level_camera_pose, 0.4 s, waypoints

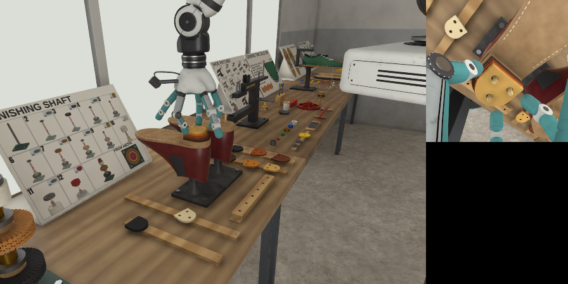R -45 251 748, 1 100 -1, 66 0 75, 62, tips 0 -39 147, 109 -36 132, 23 32 146, -24 31 147, -107 -35 134. Camera 464, 0 37 93, 100 1 0
R489563437501600499566500575062t500500500i500500500m500500500r500500500l500500500

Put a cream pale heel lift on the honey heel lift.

R486557424500600500575500566063i504499497l495498496
